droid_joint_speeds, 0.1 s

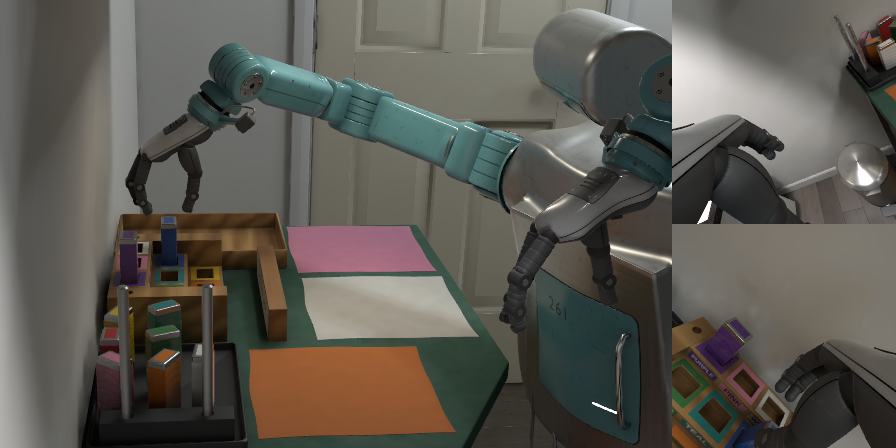R joints 128 77 -91 99 73 -79 37, 577 -470 955, 0 -4 -100, 96 -27 1, 43, tips 15 18 125, 21 76 125, 4 76 125. L joints 148 61 -80 134 100 -98 73, 418 221 1043, 0 0 -100, -100 0 0, 96, tips 15 12 123, 21 -106 124, 4 -106 125. Torso joints 132. Base. Camera 1034 893 1416, -45 -83 -32, -88 47 4

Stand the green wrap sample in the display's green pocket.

[-0.06, -0.28, 0.05, 0.10, -0.08, -0.05, 0.22, 0.55, 0.000, 0.000, 0.000, 0.000, 0.000, 0.000, 0.000, 0.000, 0.000, 0.01, 0.00, 0.00, 0.00, 0.01, 0.00, 0.01, 0.00, 0.000, 0.000, 0.000, 0.000, 0.000, 0.000, 0.000, 0.000, 0.000, 0.000, 0.000, 0.000, 0.00]
